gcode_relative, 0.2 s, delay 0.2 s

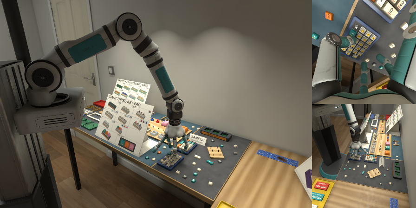R 587 9 76, 1 -3 -100, 24 -97 3, 66, tips 0 -41 147, 113 -36 129, 24 33 147, -24 33 147, -108 -35 134. Base. Camera 255 -787 644, 26 90 -34, 96 -29 -2

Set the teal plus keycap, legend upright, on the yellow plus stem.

G91 G1 X19.7 Y-7.8 Z-1.5 A0.0 B0.1 C20.8 S66.1
